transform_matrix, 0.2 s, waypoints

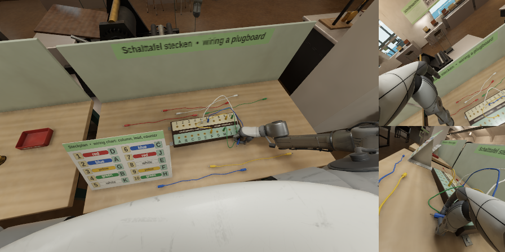R 425 -375 810, -4 25 -97, 50 84 20, 0, tips 18 40 122, 19 63 124, 7 48 68, -11 47 62. L 553 -106 1473, 0 0 -100, -100 0 0, 73, tips 9 10 133, 16 -112 134, 6 -47 80, -11 -44 71. Base. Head -10 59. Camera 122 -14 1610, 50 -9 -86, -18 -98 0
right matrix: -0.865 0.501 -0.036 0.425 0.478 0.843 0.248 -0.375 0.154 0.198 -0.968 0.810; gripper: 0.000; thumb: 0.018 0.040 0.122; index: 0.019 0.063 0.124; middle: 0.007 0.048 0.068; ring: -0.011 0.047 0.062
left matrix: 0.001 -1.000 -0.002 0.553 -1.000 -0.001 0.002 -0.106 -0.002 0.002 -1.000 1.473; gripper: 0.073; thumb: 0.009 0.010 0.133; index: 0.016 -0.112 0.134; middle: 0.006 -0.047 0.080; ring: -0.011 -0.044 0.071
base: 0.000 0.000 0.000
head: -0.181 1.030

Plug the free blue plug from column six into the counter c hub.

right matrix: -0.861 0.506 -0.044 0.425 0.481 0.840 0.251 -0.375 0.164 0.195 -0.967 0.830; thumb: 0.020 0.054 0.117; index: 0.022 0.048 0.117; ring: -0.011 0.047 0.061
left matrix: 0.001 -1.000 -0.001 0.553 -1.000 -0.001 0.001 -0.106 -0.001 0.001 -1.000 1.473; gripper: 0.074; index: 0.016 -0.113 0.135; middle: 0.007 -0.047 0.082; ring: -0.010 -0.043 0.072
base: 0.000 0.000 0.001
